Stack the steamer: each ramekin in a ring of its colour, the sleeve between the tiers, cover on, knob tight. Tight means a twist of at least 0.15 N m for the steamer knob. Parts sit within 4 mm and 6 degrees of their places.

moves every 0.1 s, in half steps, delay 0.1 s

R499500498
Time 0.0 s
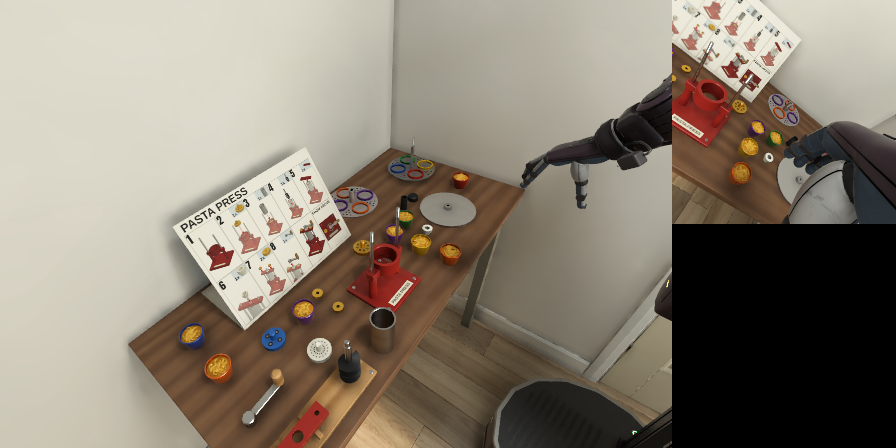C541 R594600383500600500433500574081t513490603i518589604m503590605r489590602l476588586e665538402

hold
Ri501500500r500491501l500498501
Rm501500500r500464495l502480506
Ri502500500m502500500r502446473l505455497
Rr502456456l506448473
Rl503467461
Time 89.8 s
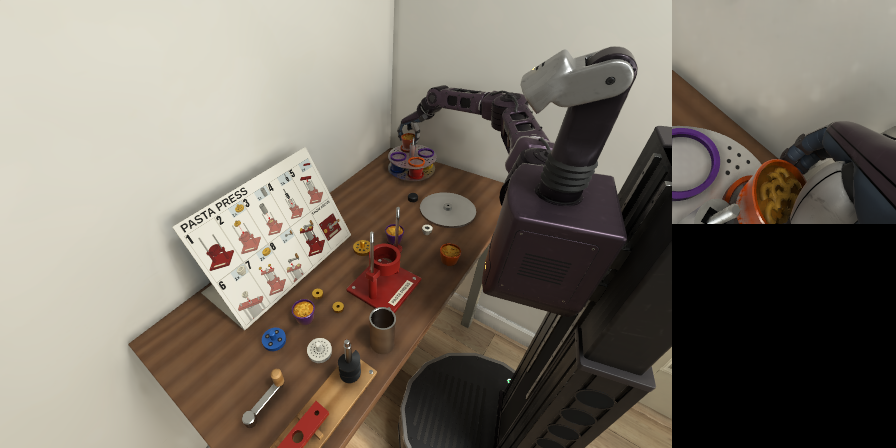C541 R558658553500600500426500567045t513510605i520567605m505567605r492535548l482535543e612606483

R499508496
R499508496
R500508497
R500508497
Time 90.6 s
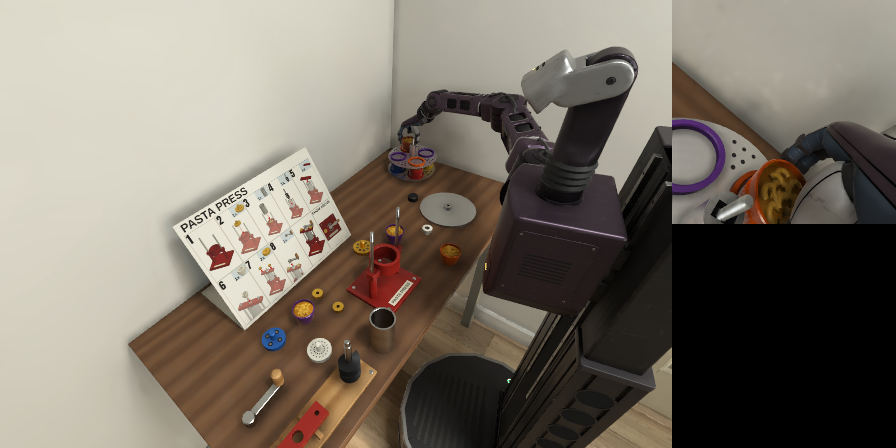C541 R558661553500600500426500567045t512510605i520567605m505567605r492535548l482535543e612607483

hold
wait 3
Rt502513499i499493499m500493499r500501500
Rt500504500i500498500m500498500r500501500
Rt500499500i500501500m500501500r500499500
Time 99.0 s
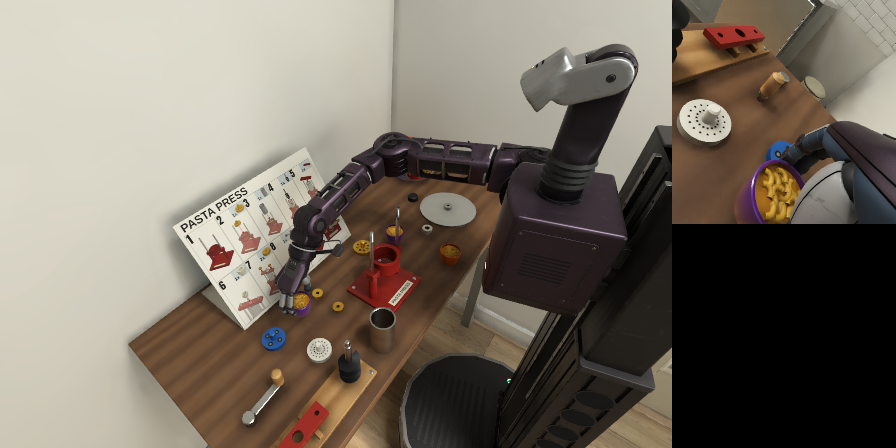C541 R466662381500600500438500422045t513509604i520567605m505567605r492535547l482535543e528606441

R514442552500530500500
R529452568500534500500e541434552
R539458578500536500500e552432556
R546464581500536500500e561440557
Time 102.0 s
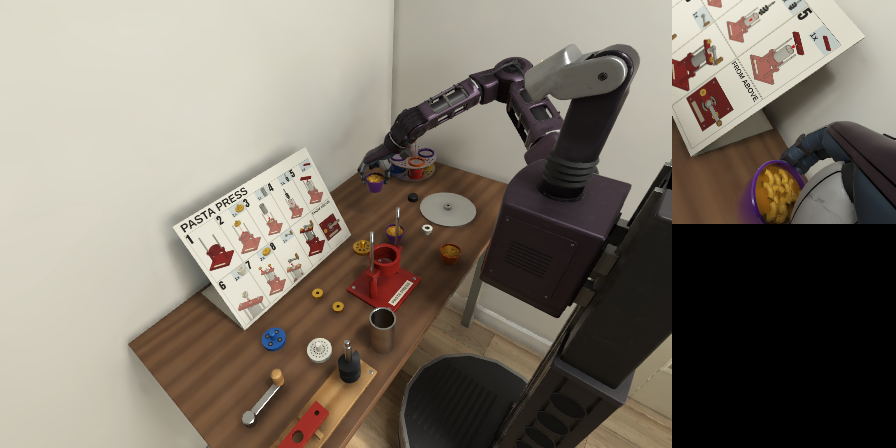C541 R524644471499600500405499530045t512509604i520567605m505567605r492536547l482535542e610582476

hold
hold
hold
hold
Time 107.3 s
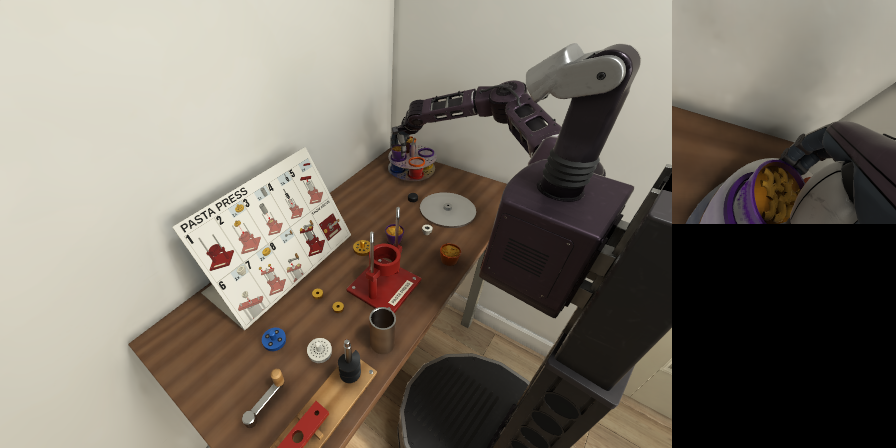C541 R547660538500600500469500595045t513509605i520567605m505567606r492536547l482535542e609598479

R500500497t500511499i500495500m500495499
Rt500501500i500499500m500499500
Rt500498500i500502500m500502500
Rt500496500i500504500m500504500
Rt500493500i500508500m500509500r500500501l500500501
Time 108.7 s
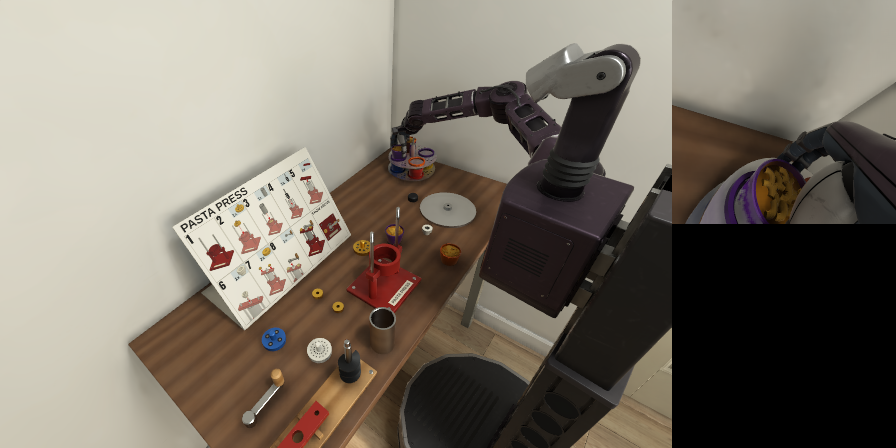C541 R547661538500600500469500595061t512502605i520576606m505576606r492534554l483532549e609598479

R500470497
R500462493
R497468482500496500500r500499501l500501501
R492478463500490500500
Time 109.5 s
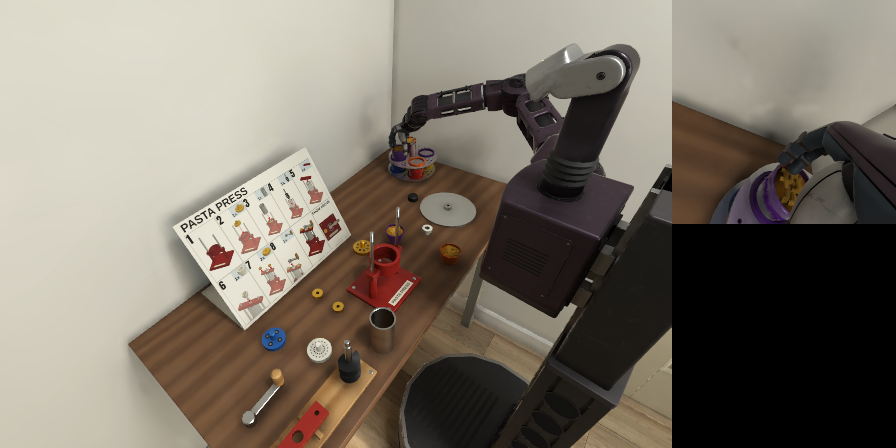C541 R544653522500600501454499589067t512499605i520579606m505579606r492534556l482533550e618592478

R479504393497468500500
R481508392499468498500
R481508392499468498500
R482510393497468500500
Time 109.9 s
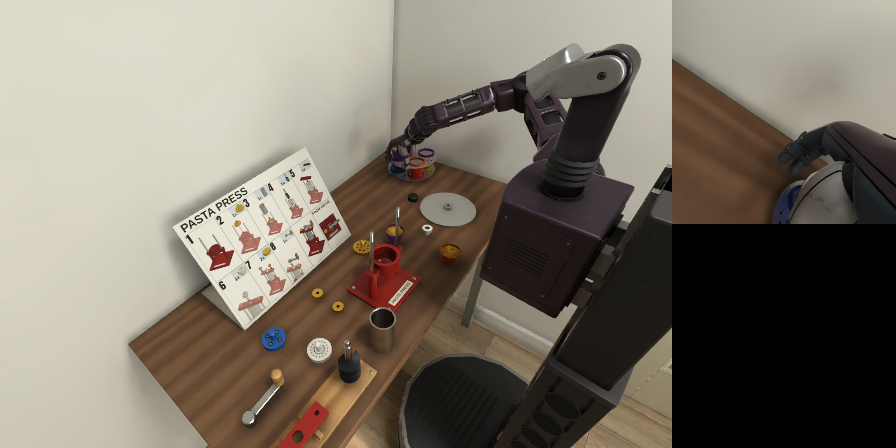C541 R540654496500600501432500574067t512499605i520579606m505579606r492534556l482533550e620591478

R481512392498468501500e490498500
R482514393500470500500
R482516393500470500500
R482518393499470498500
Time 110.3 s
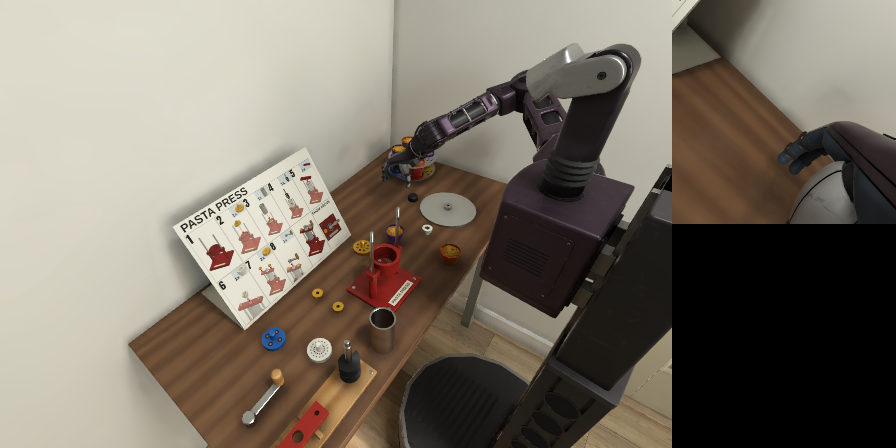C541 R536657476500600501419500558067t512499605i520579606m505579606r492534556l482533550e617591478

R482520393497470500500
R485520396498470501500e456506501
R485518404500472500500
R487518420500478500500
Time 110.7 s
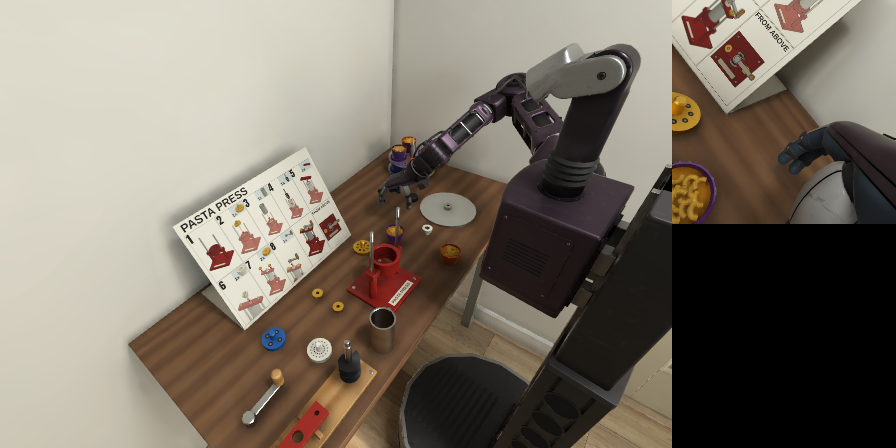C541 R533661454500600501408500539067t512499605i520579606m505579606r492534556l482533550e606592478

R492516449498486501500
R496512475
R499506488500498500500
R499502496
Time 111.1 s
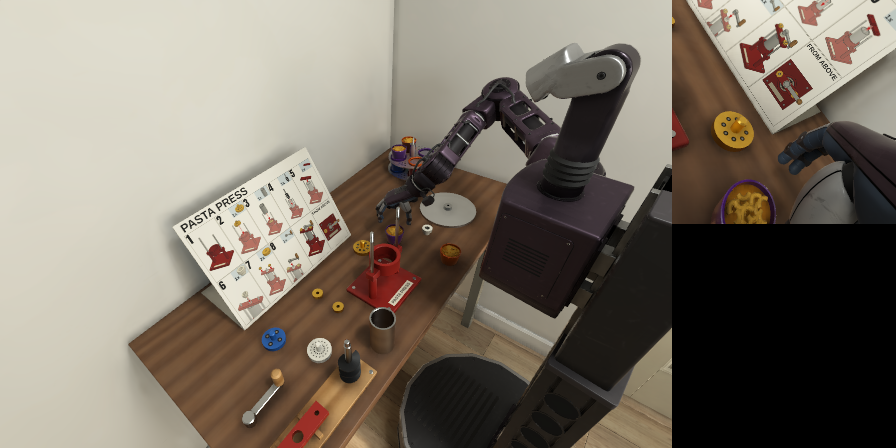C541 R532665444500600500405500530067t512499605i520579606m505579606r492534556l482533550e602595478

hold
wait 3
R500500500
hold
hold
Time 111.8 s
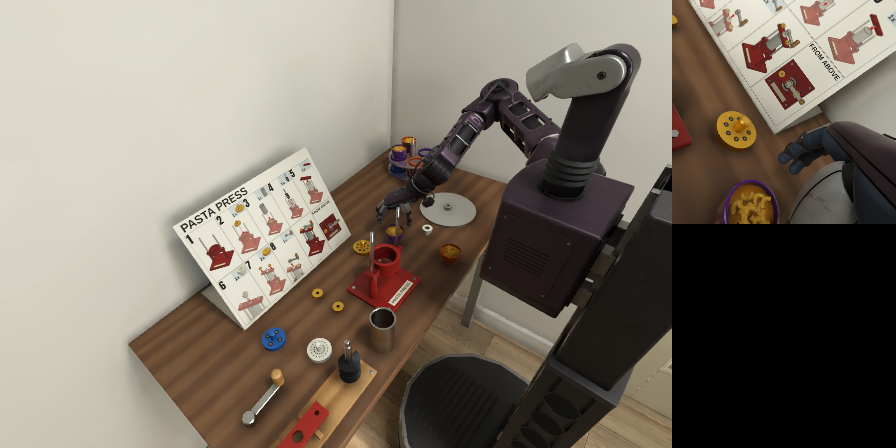C541 R532665444500600500405500530067t512499605i520579606m505579606r492534556l482533550e602595478

hold
R500512497
R503526498
R503538498
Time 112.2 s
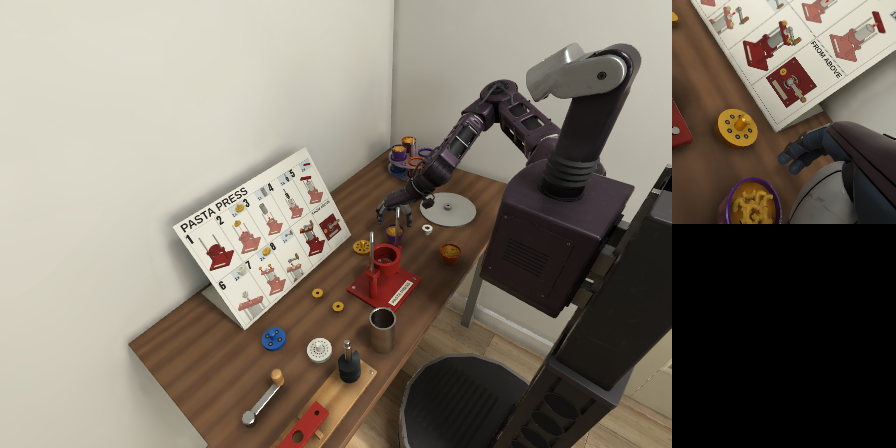C541 R532668444500600500405500530067t512499605i520579606m505579606r492534556l482533550e602597478

R500544497t500505500i499495500m500495500
R499538498t500511500i499489500m500489500e490522500
R499528498m500489500e493512500
R500514497t500510500i500490500m500488500e497508500
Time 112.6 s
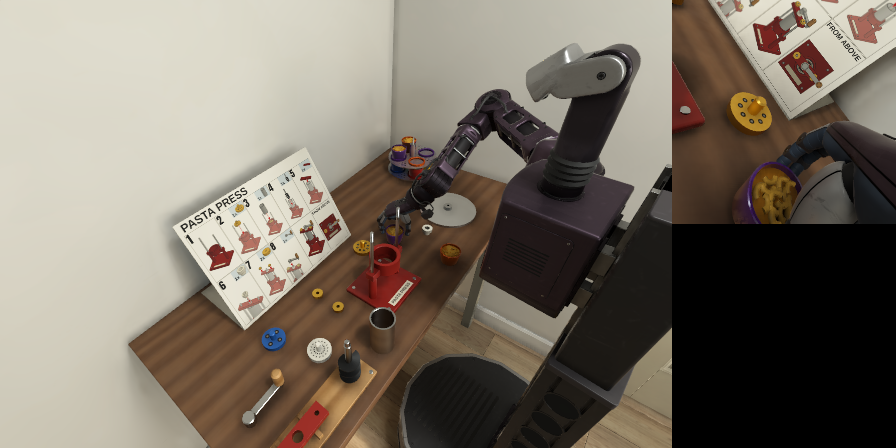C541 R532676444500600500405500530049t512508605i519570606m505569606r492534556l482533550e600603479

Rt500505500i500490500m500494500e504504502
Ri500499500m500498499l500500499
Rt501512499i500497499m500496498r500500498l500500498
Rt502520498i499495499m500493498
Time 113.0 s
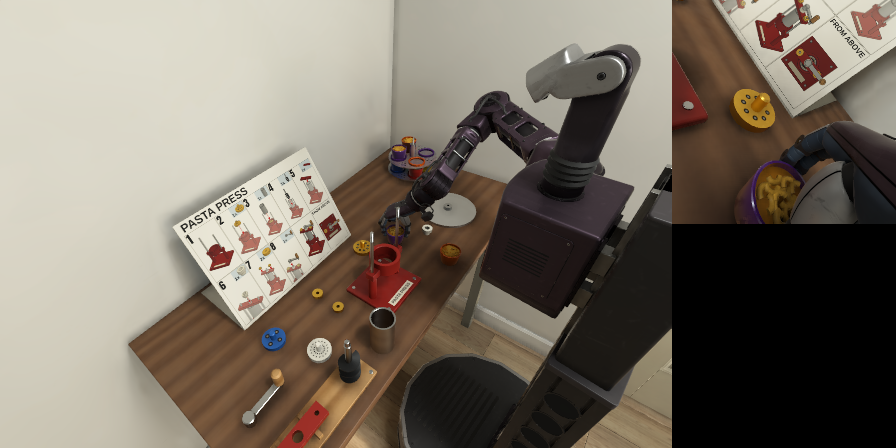C541 R532676444500600500405500530047t512508605i520568606m505567606r492534555l482533549e600603479

Rt501518498r500500497l501500498
R499496498t501519497i499490499m500489498l501500498
R500478503r500500498
R504460512500504500500r500500498l500500498
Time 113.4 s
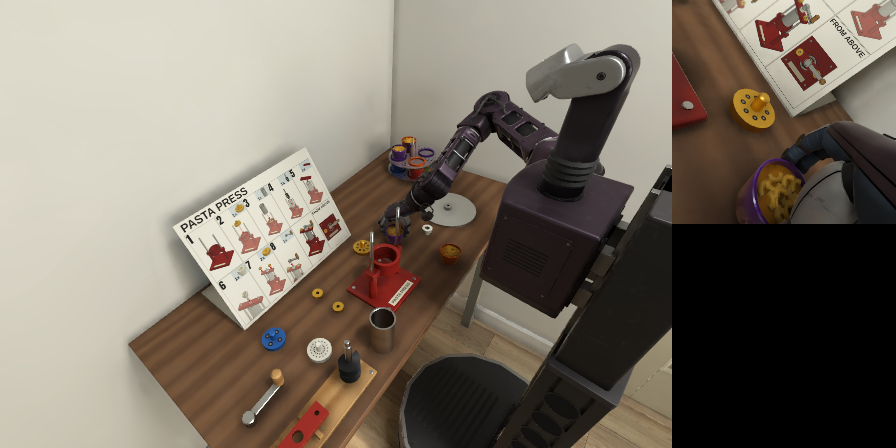C541 R532675445500600500405500530045t513510605i520568605m505567606r492533552l483533547e601602479

R515454536500514500500r500500498l500500498
R524454562500524500500
R532458579500530500500r500500498l500500498
R535462589500534500500e566474495
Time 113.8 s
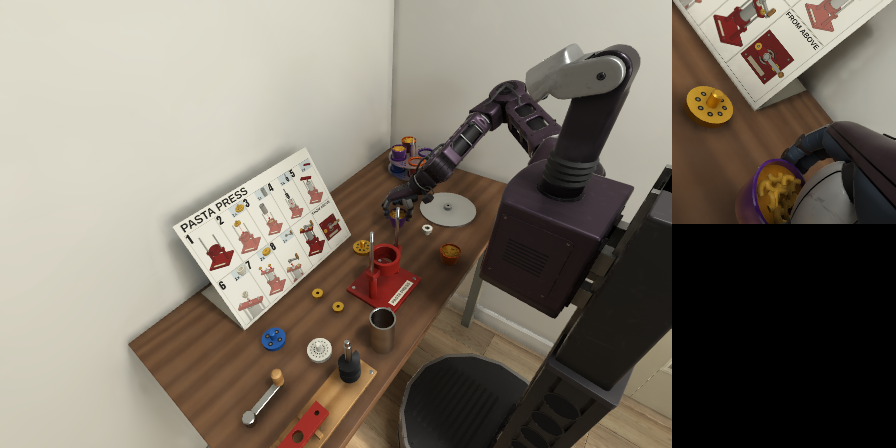C541 R538664460500600500412500548045t513510605i520568605m505567606r492533550l482533545e612596479

R535464594502534499500
R535466594502534499500r500501498l500501499
R540470593500536500500
R543472593500536500500
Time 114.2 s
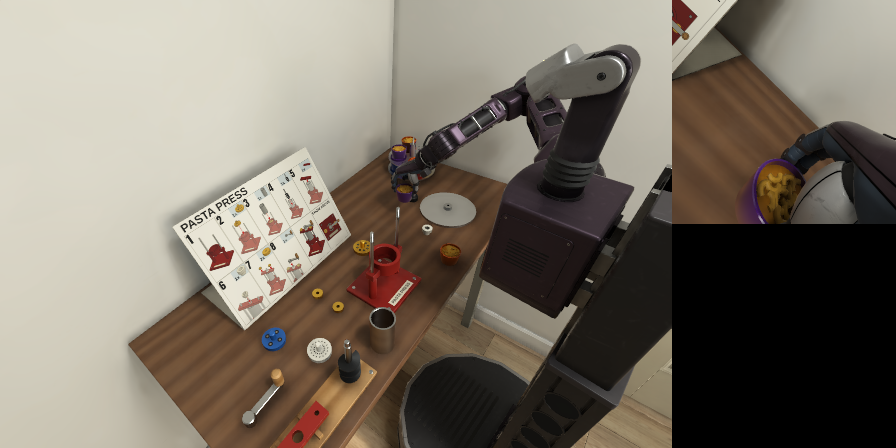C541 R545658478500600500426500567045t513510605i520568605m505567606r492534548l482534544e626593477

R544476592502536499500
R544478592502538499500r499501499l500501499
R549484591502538499500
R553488590502536499500
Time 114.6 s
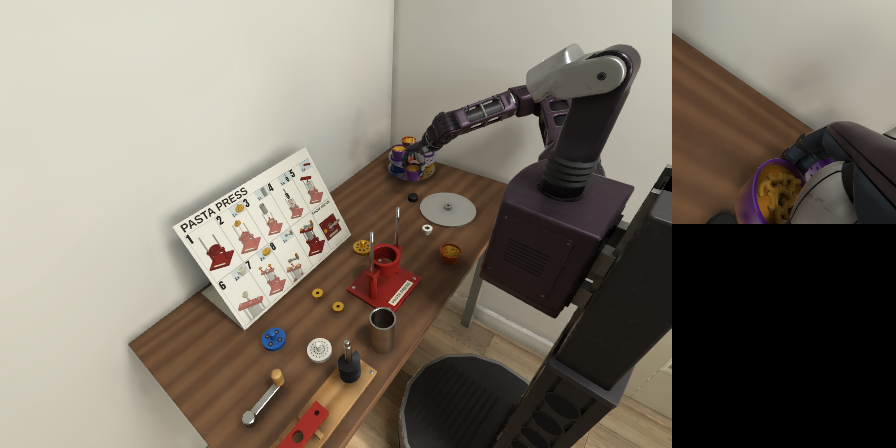C541 R555654499500600499447500585045t513510605i520568605m505567606r491535547l482535543e634594476

R553490590502536499500
R553494590502536499500
R549496591502534499500
R544500595503530500500
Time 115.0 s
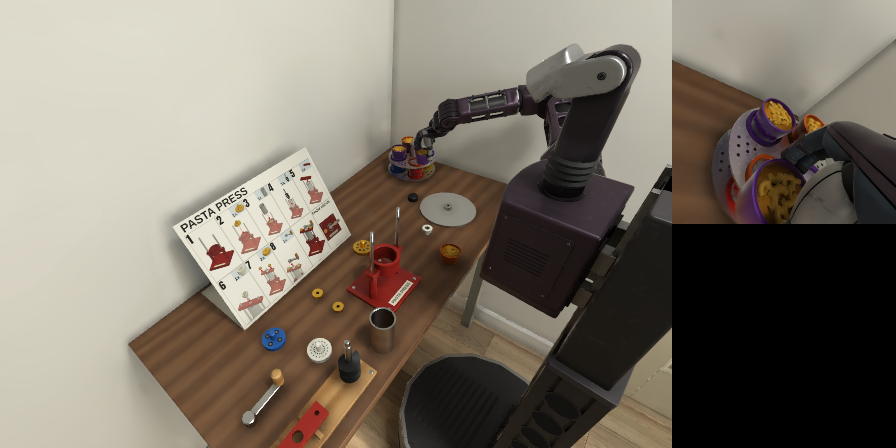C541 R568653523500600499474501597045t513510605i520568605m505567606r491535547l482535543e637596475

R533506593503524500500
R525512589502518499500e466504511
R513518568502510499500e463500510
R504522539503504500500
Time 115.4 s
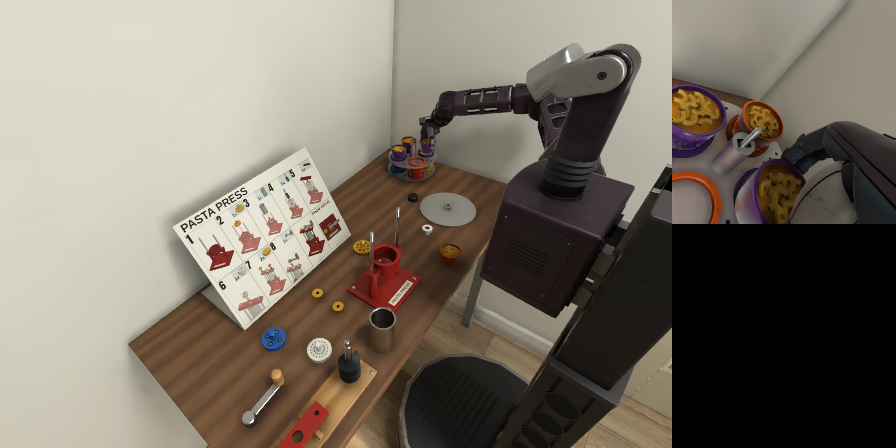C541 R573656539501600499486501599045t513510605i520568605m505567606r491535547l482535543e631597477

R500514517
hold
hold
R499498496500500500500
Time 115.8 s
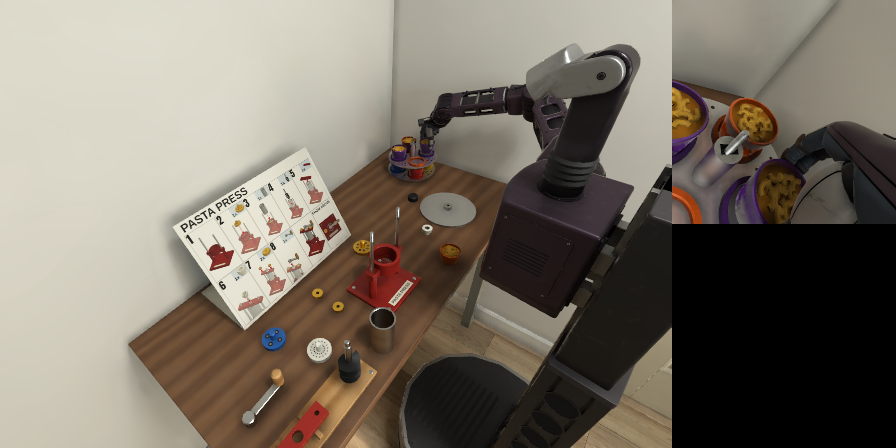C541 R573658541500600500486500599045t513510605i520568605m505567606r491535547l482535543e629598478

hold
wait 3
R499496496
hold
hold
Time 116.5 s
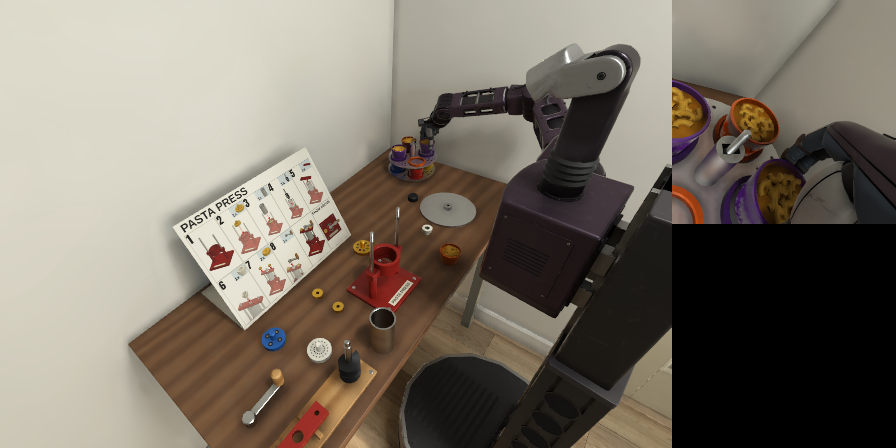C541 R573658541500600500486500599045t513510605i520568605m505567606r491535547l482535543e629598478

hold
R500498497
R502502499
R502506499
R500508497
R500508497
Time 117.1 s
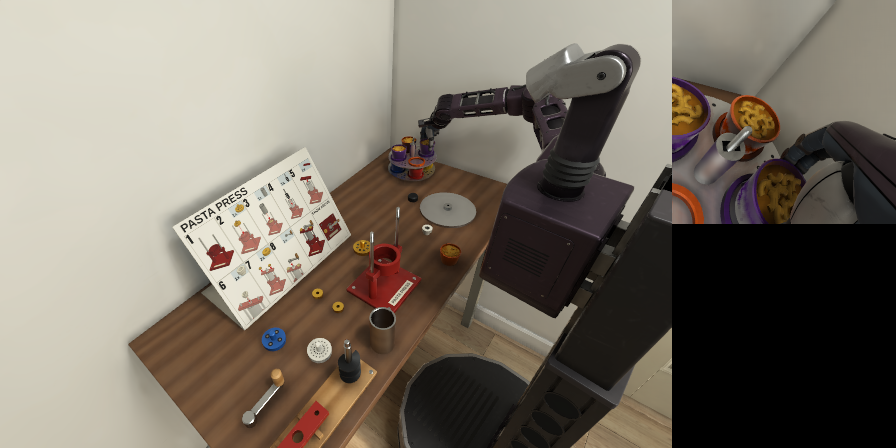C541 R573659541500600500486500599045t513510605i520568605m505567606r491535547l482535543e629599478

R500508497
R500508497
R499504496
hold
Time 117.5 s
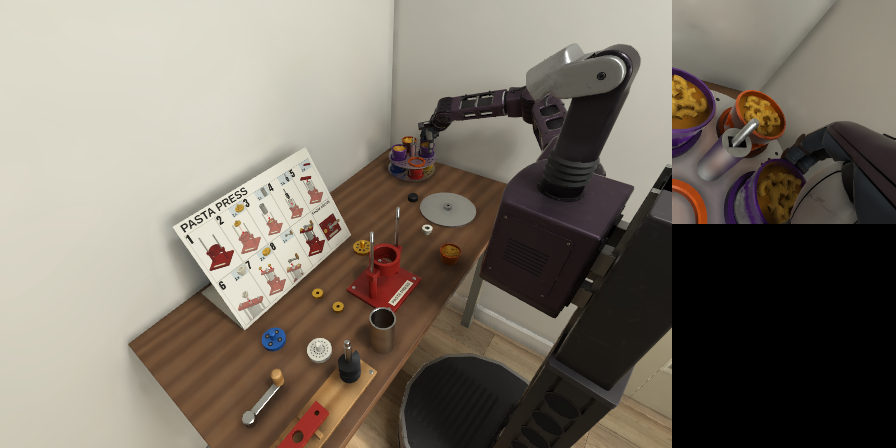C541 R573661541500600500486500599045t513510605i520568605m505567606r491535547l482535543e629599478

R500498497
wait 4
R499498498
Rt500511499i500495500m500494499r500501500
Rt500501500i500499500m500499500r500501500
Rt500498500i500502500m500502500r500499500
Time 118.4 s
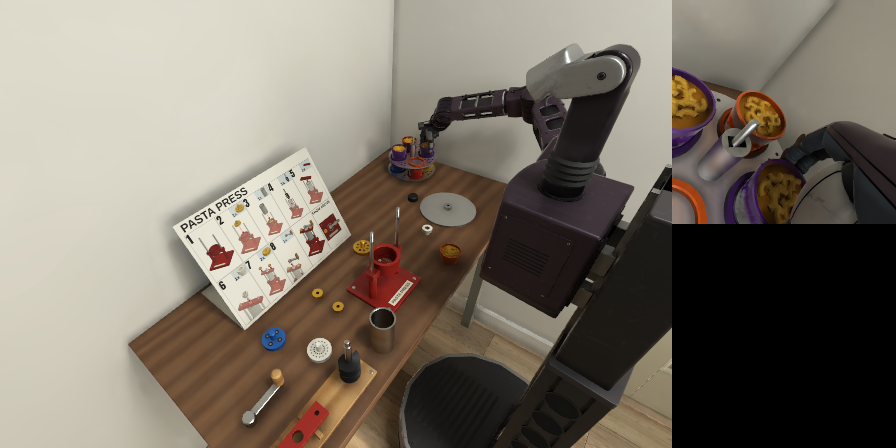C541 R573661541500600500486500599047t513508605i520568606m505568606r491536547l482535543e629599478

Rt500496500i500504500m500504500r500499500
Rt500493500i500508500m500509500r500500501l500500501
Rr500500503l500499503
Rt500497500r500501504l501498505
Ri500501500m500501500r500499505l500499503
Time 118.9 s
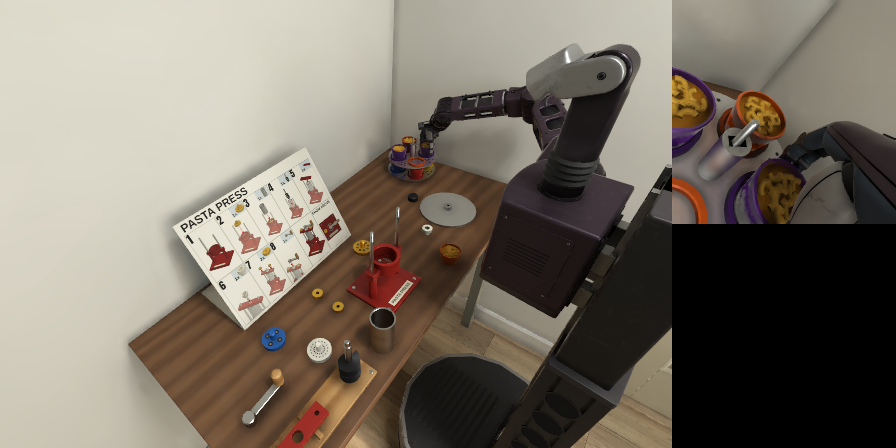C541 R573661541500600500486500599061t513502605i520576606m505576606r491535549l481534544e629599478

Rr500499503l501498503
Rr500500502l501499502
Rr500500502l501499502
hold
Rr500500502l500500501
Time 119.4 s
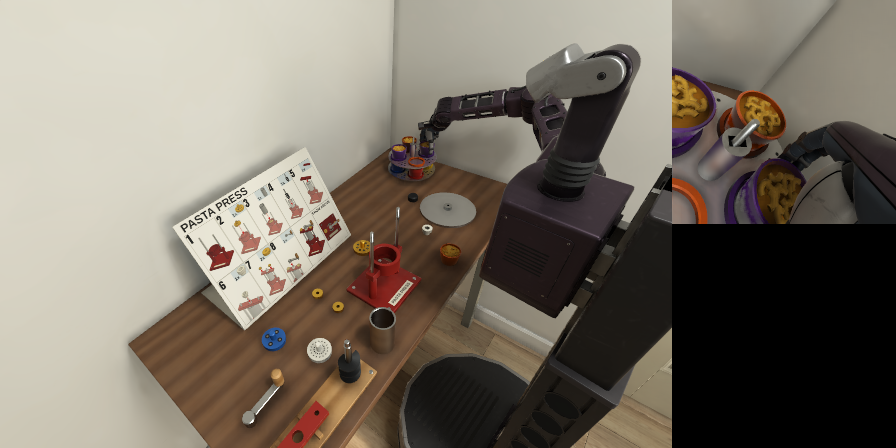C541 R573661541500600500486500599061t513502605i520576606m505576606r492534554l482532549e629599478

R500488497t500497500i500503500m500503500
R499468496500498500500r500500501
R498448494500492500500l500500501
R495436494500480500500
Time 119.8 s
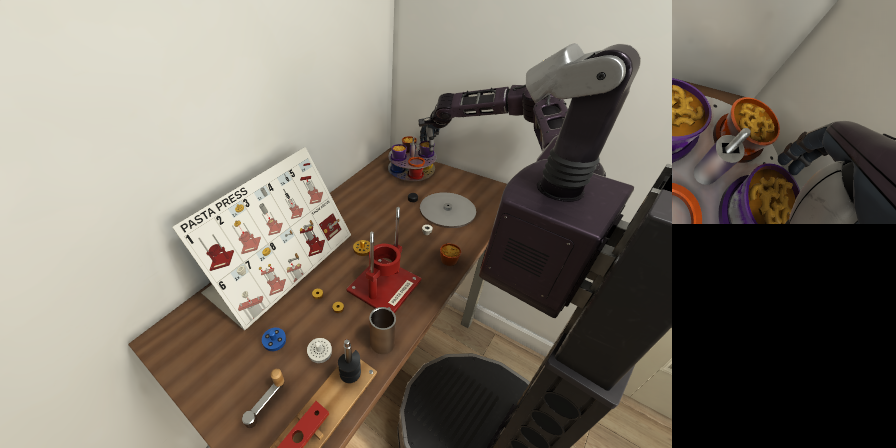C541 R573655541500600500484500599067t512499605i520579606m505579606r492534555l482532550e630597477

R494438492500470500500
R493454490500466500500
R492472489500462500500
R490482487500462500500
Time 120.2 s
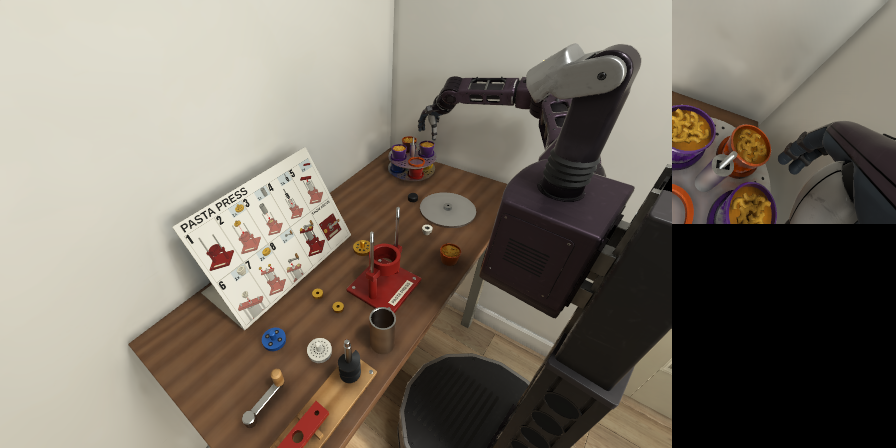C541 R571644539500600500456500590067t512499605i520579606m505579606r492534555l482532550e634596476

R490490483500462500500
R485496476500462500500
R483498468500462500500e510502497
R482500463500462500500e512502496
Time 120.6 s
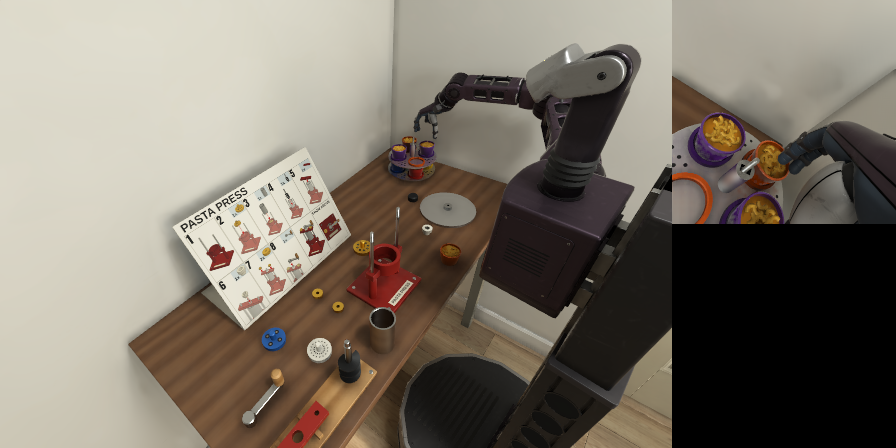C541 R569644535500600500435500576067t512499605i520579606m505579606r492534555l482532550e636596476

R480502457500460500500e510504497
R477506452500462500500e509506498
R475506446500462500500e509508498
R475508444500462500500e504504499
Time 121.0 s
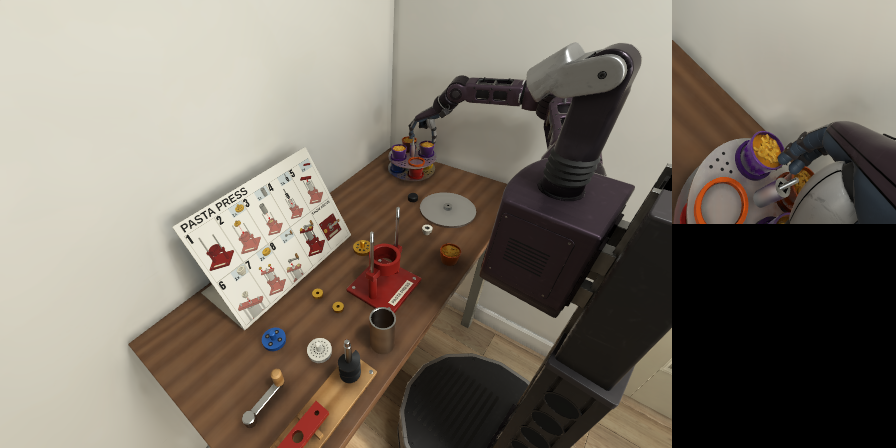C541 R564645525500600500416500554067t512499605i520579606m505579606r492534555l482532550e638597475

R474510442500462500500
R471510439500462500500
R472510436498462501500
R471512434498462501500
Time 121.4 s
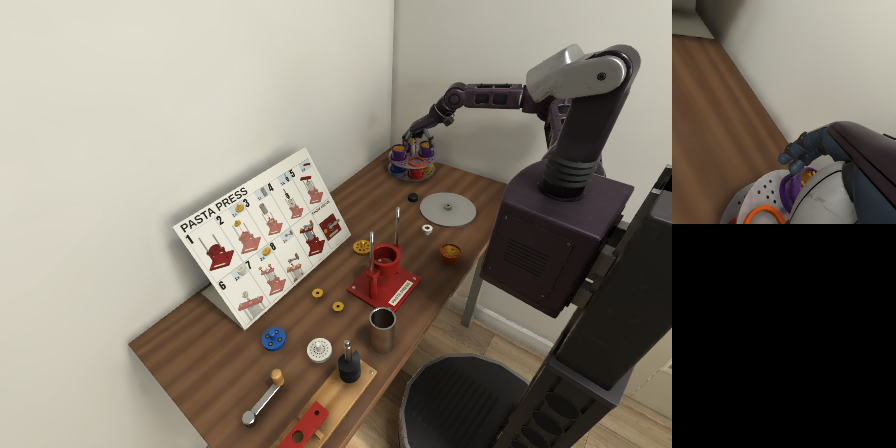C541 R557648510500600500403500524067t512499605i520579606m505579606r492534555l482532550e639599475

R471512432500462500500
R470514430500462500500
R473514430499462498500
R476514428499462498500
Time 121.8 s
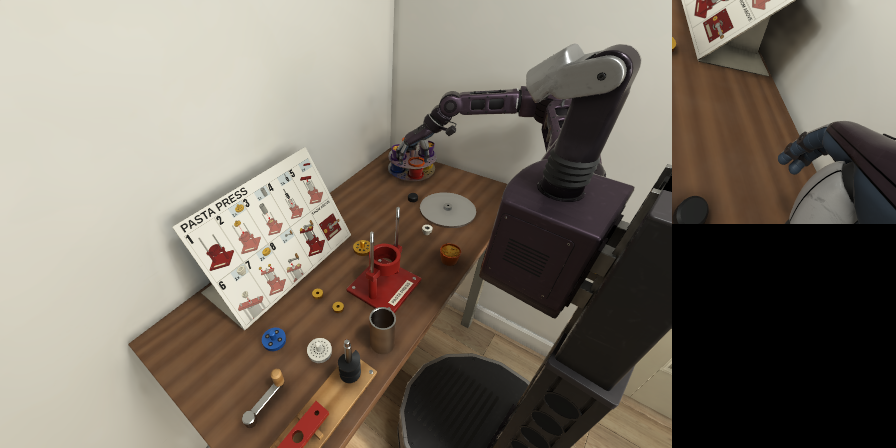C541 R552650497501600501400501498067t512499605i520579606m505579606r492534555l482532550e636600476

R477514427498462501500e488502504
R481516424498462501500e484500505
R485516424500462500500
R490516420500462500500
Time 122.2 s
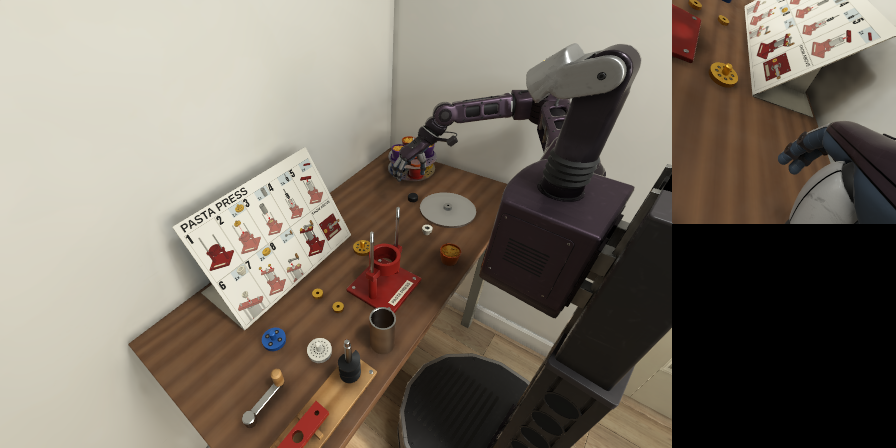C541 R548654479500600501406501466067t512499605i520579606m505579606r492534555l482532550e633600477

R496518415500462500500
R503520410500462500500
R511522409499462498500
R522522406497462500500e496506501
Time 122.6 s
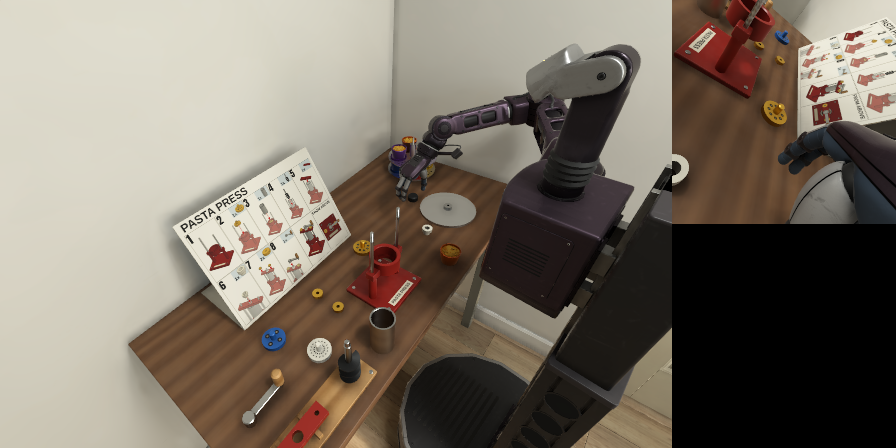C541 R549659462500600501417501444067t512499605i520579606m505579606r492534555l482532550e631603478

R526520408498462501500
R528518414500462500500
R528514424499462498500
R525510431499462498500
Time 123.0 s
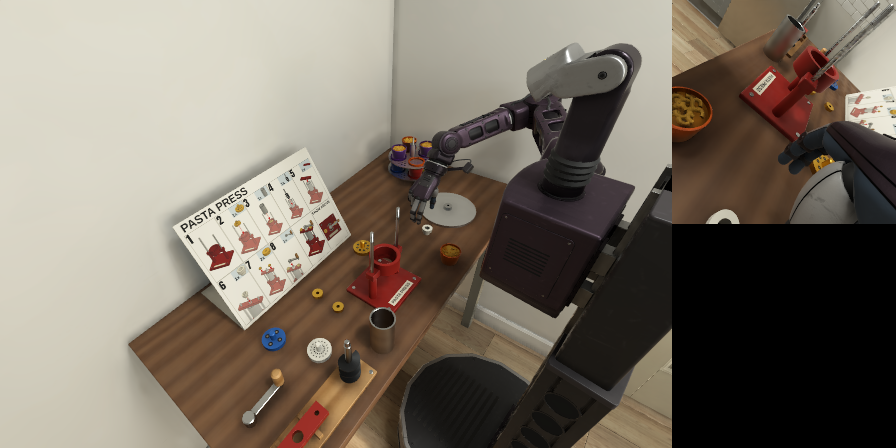C541 R555662444500600501437501422067t512499605i520579606m505579606r492534555l482532550e630604478

R524508439500462500500
R523506445500462500500e480502503
R523506448499462498500e479498506
R522504453499462498500e472500503
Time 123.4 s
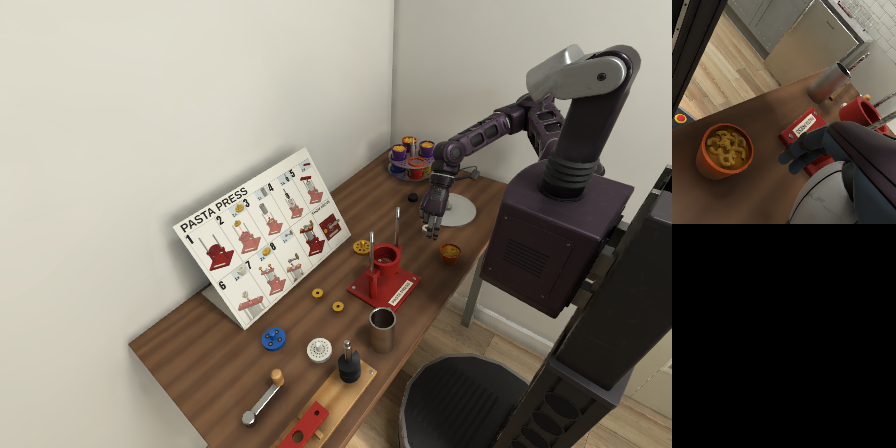C541 R561664430500600501465501406067t512499605i520579606m505579606r492534555l482532550e625605479

R522502456500462500500
R522502456500462500500
R518502461499468498500
R514502469499476498500
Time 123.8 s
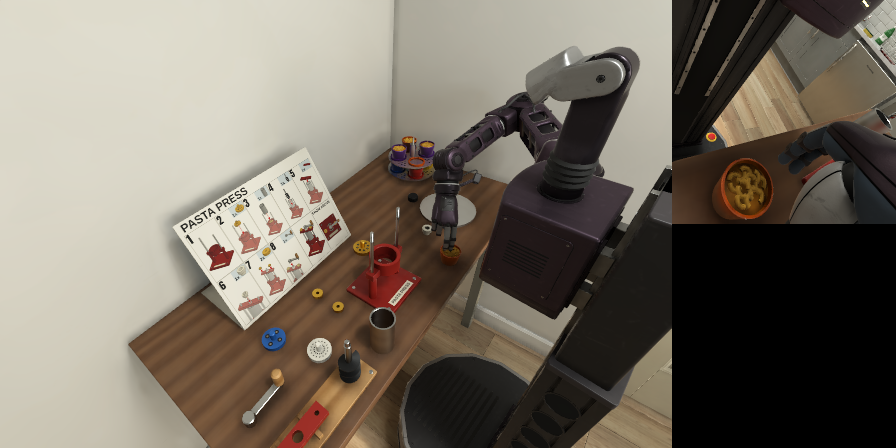C541 R565665423500600501489501401067t512499605i520579606m505579606r492534555l482532550e619605480

R508502481500484500500
hold
R500500497
hold
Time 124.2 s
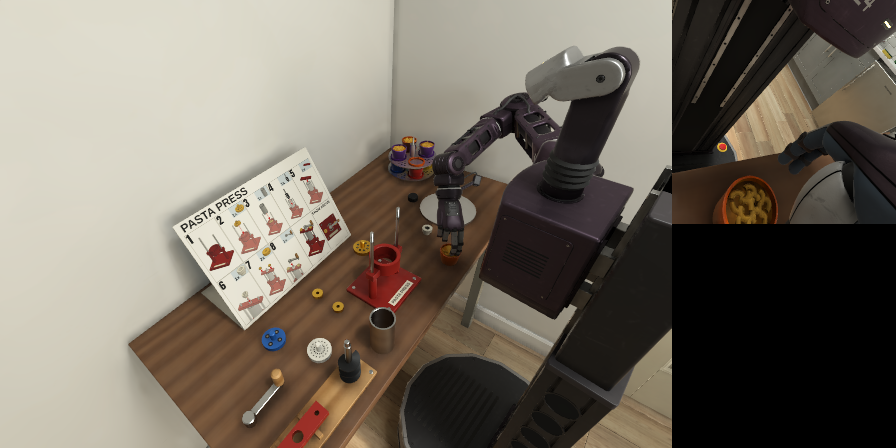C541 R566665421500600500496500400067t512499605i520579606m505579606r492534555l482532550e617605480

hold
hold
hold
R499502498
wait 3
R500522497
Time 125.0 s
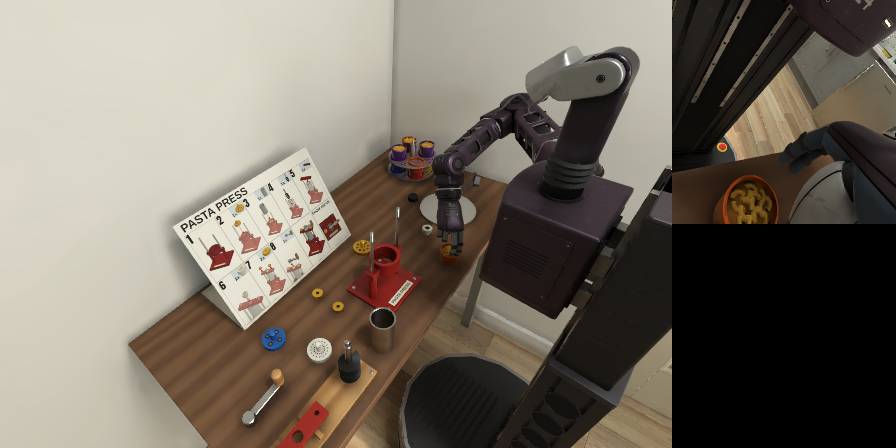C541 R566666421500600500496500400067t512499605i520579606m505579606r492534555l482532550e617606480

R502544499t500505500i500496500m500495500
R502552499t500511500i500489500m500489500
R499546498t500511500m500489500e493518500
R499528498t500510500i500490500m500488500
